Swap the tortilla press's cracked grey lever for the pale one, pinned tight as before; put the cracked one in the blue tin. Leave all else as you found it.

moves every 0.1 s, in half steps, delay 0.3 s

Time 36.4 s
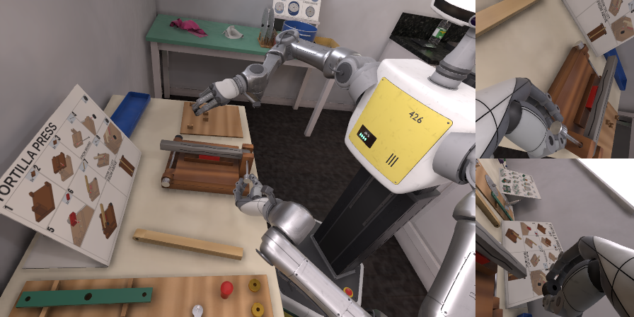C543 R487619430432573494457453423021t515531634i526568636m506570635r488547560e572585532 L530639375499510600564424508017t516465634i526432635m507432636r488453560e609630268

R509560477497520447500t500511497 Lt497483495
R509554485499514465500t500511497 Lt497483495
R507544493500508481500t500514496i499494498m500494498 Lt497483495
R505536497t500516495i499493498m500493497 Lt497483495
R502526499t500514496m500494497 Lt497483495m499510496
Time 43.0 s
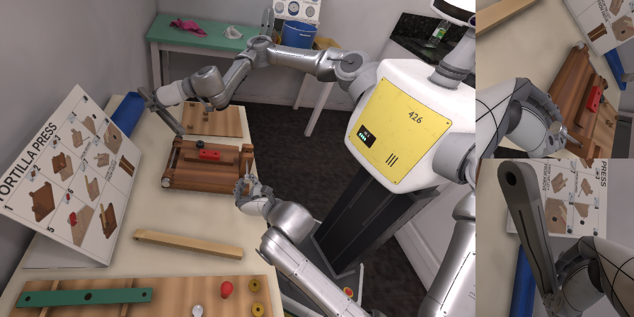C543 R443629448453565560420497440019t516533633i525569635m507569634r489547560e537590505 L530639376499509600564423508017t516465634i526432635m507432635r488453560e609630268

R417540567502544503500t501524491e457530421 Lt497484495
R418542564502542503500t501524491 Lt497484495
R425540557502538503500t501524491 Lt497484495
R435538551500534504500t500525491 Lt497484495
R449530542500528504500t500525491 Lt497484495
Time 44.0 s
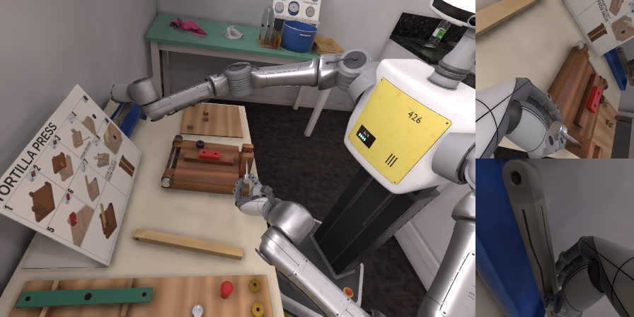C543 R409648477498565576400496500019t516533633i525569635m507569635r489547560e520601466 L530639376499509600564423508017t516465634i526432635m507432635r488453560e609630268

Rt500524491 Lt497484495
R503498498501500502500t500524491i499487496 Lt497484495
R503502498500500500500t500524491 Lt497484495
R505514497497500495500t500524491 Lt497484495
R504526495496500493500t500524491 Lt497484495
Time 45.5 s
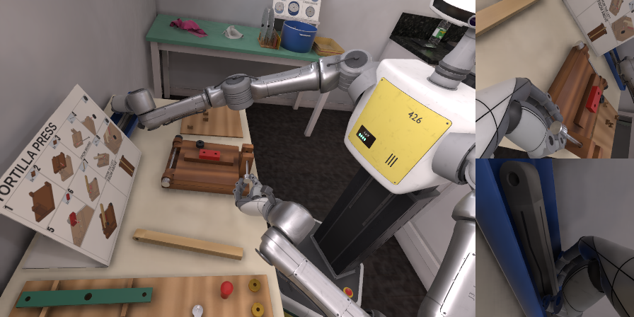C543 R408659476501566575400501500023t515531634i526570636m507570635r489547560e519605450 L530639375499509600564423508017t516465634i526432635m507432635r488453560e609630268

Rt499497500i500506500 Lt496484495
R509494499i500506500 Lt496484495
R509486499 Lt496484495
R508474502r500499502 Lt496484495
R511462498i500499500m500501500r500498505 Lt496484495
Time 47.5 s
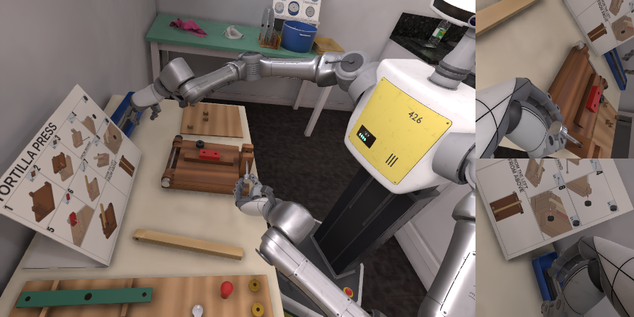C543 R439638434483593532413501450039t514523634i525579635m507579635r489543571e531599493 L530639375499509600564423508017t516465634i526432635m507432635r488453560e609630268

R556498398477470479500 Lt496485495
R556502398477470479500 Lt496485495
R555504396479472478500 Lt496484495
R554506395482472479500 Lt497484495
R551508394482472479500 Lt497484495
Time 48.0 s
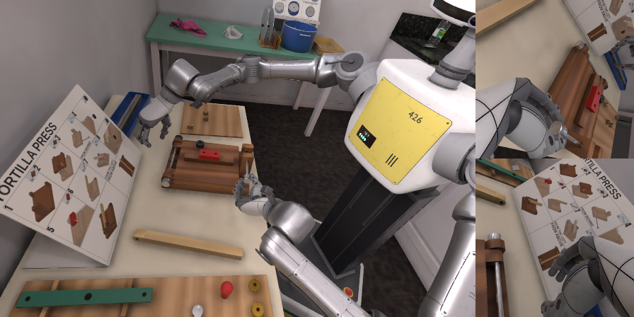C543 R456638405495600506432501427039t514523634i525579635m507579635r489543571e530601489 L530639375499509600564423508017t516465634i526432635m507432635r488453560e609630268

R551512394483472477500 Lt497484495
R551512394485474476500 Lt497484495
R551514394488474477500 Lt497484495
R548514396488474477500 Lt497485495
R548518396489474479500 Lt497485495
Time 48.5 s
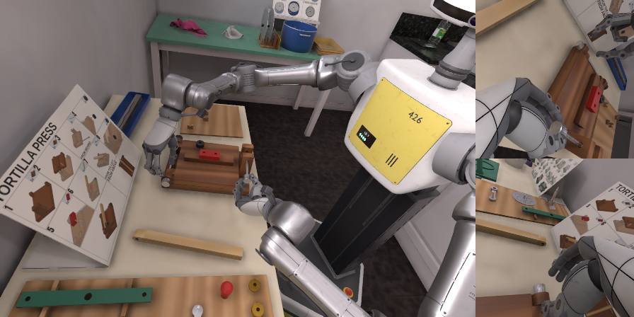C543 R470641377515599493453501412039t514523634i525579635m507579635r489543571e524606473 L530639375499509600564423508017t516465634i526432635m507432635r488453560e609630268

R546520394490476478500 Lt497484495
R545520395493476478500e489502393 Lt497484495
R541518405493478481500e494498397 Lt497484495
R538516414494482483500 Lt497484495
R531516430496486486500 Lt497484495
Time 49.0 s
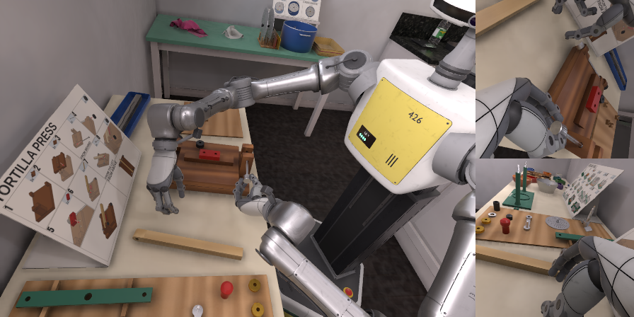C543 R483646349538592491475501403039t514523634i525579635m507579635r489543571e521609449 L530639375499509600564423508017t516465634i526432635m507432635r488453560e609630268

R525512446496488490500 Lt497484495
R517506470498492494500 Lt497485495
R508500490499498498500 Lt497485495
Lt497484495
Lt497484495
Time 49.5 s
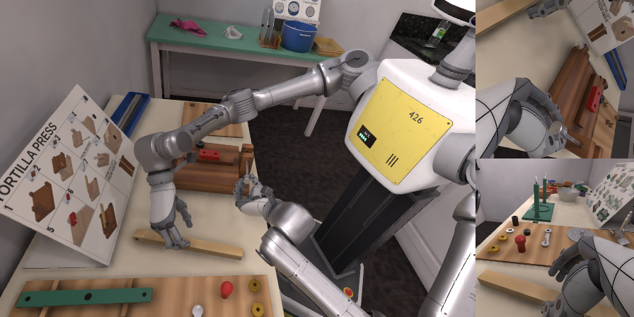C543 R491650332550587494488500401039t514523634i525579635m507579635r489543571e521608430 L530639375499509600564423508017t516465634i526432635m507432635r488453560e609630268

Lt497484495
Lt497484495
R501498502 Lt497484495
R500496504 Lt497484495
Lt497484495
Lt497485495
Lt497485495
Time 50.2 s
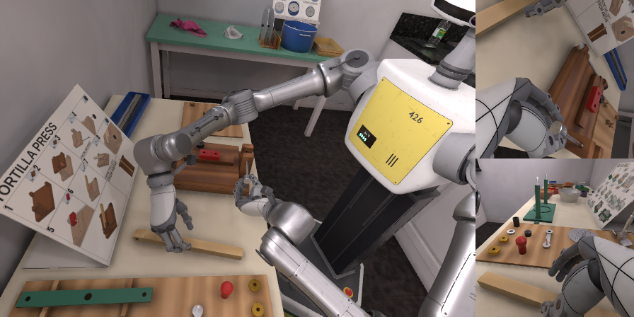C543 R491650332549587494488500401039t514523634i525579635m507579635r489543571e521608430 L530639375499509600564423508017t516465634i526432635m507432635r488453560e609630268

Lt497484495
R501502502 Lt497484495
R501512502 Lt497484495
R503520501 Lt497484495
R503526501 Lt497484495
R503528501 Lt497484495
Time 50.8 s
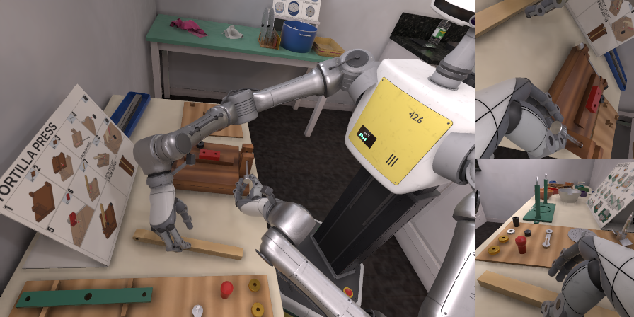C543 R491651333549587494488500401039t514523634i525579635m507579635r489543571e521608430 L530639375499509600564423508017t516465634i526432635m507432635r488453560e609630268

R502528503 Lt497484495
R502524503t501504500i500498500m500496500 Lt497485495
R504516502t501507500i500494500m500493500 Lt497485495
R503510501t502510500i500491500m500490500 Lt497484495
Rt502510500i500490500m500494500 Lt497484495
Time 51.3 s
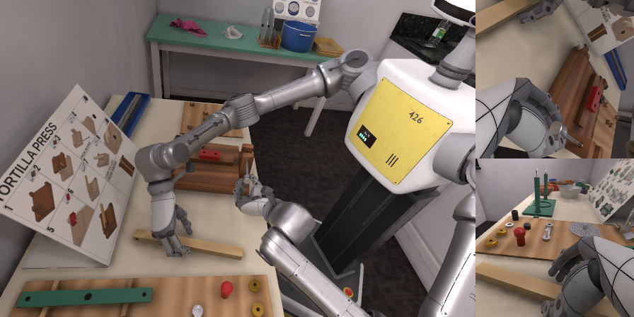C543 R491658333550587494488500401039t514523634i525579635m507578635r489543571e523611428 L530639375499509600564423508017t516465634i526432635m507432635r488453560e609630268

Rt501504500i500496500m500494500 Lt497484495
Rt500501499i500501500m500498499 Lt497484495
Rt501510497i499496499m499494498r500500499 Lt497484495
R502492503t502522493i499491497m499490495r500500497 Lt497484495
R501482502t503529490i498486496m499486494 Lt497484495
R501470502t503527490r500500497 Lt497485495i499506498
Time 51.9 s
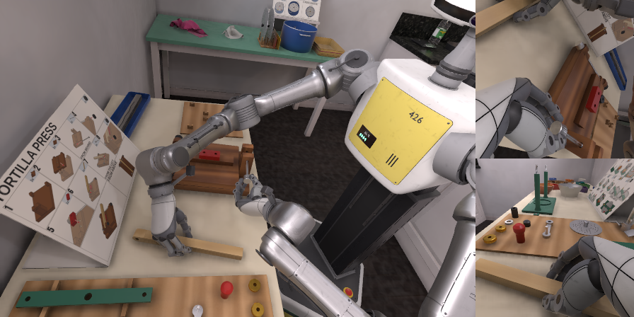C543 R491660332549587494488500401023t515531634i525570635m507570636r489543571e524612428 L530639375499509600564423508017t516465634i526432635m507432635r488453560e609630268

R503458501t503527490m499485494r500500497 Lt497485495
R502450503500498500500t503527490r500500497 Lt497484495
R502442506499496503500t502527490r500500497 Lt497484495
R501438509501492509500t502527489i499486495r500501497 Lt497484495
R499438513502484518500t502527489m500486494r500501497e483460506 Lt498484495
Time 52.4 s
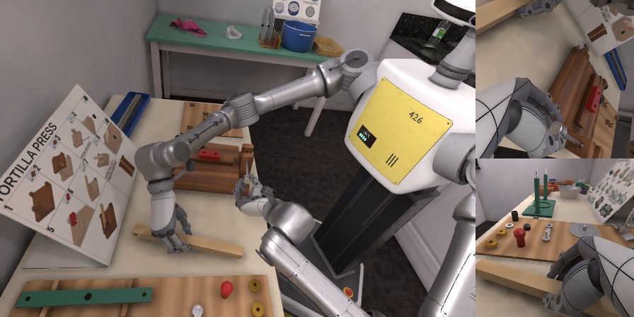C543 R491654333549587494488500401019t516534634i525569635m506569635r489543567e522609429 L530639375499509600564423508017t516465634i526432635m507432635r488453560e609630268

R497440521503474527500t502527490r500501497e481454507 Lt498484495
R495442529505466537500t502527490i498487496 Lt498484495
R494444535506458543500t502528490r500501498 Lt498484495
R494446539510452548500t502528490 Lt498484495
R494448542511448550500t502527490r500502499 Lt498484495
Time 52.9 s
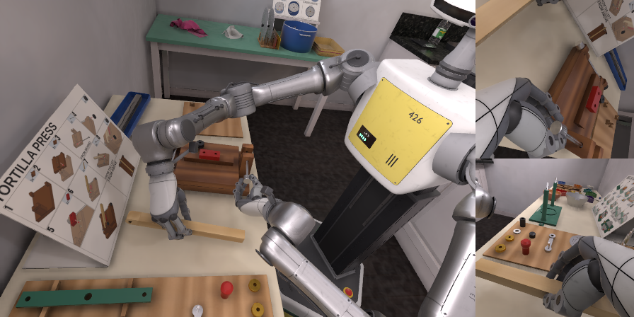C543 R489639336535594501502500400019t516533634i526569635m507569635r489545562e518600433 L530639375499509600564423508017t516465634i526432635m507432635r488453560e609630268

R495450544512444549500t502527490 Lt498484495
R496452545516444544500t502527490 Lt498484495
R497454547520444542500t502527490 Lt498484495
R498458549521442541500t502527490 Lt498484495
R499462550525440539500t502527490 Lt498484495
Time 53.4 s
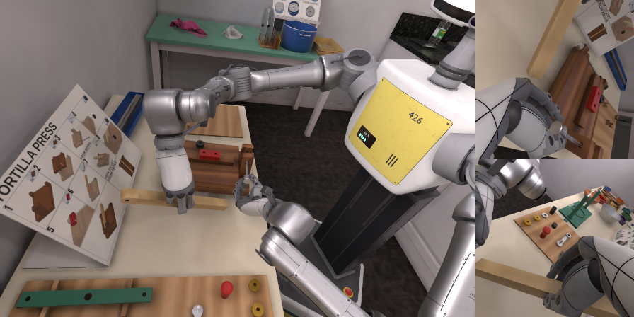C543 R485626347487598514543519412019t516533634i525569635m507569635r489547560e514588439 L530639375499509600564423508017t516465634i526432635m507432635r488453560e609630268

R500466552527440535500t502527490 Lt498484495
R500470552529440531500t502527490 Lt498484495
R504476554533440526500t502527490 Lt498484495
R507480555537440524500t501527490 Lt498484495
R508486557539440520500t501527490e499448524 Lt498484495
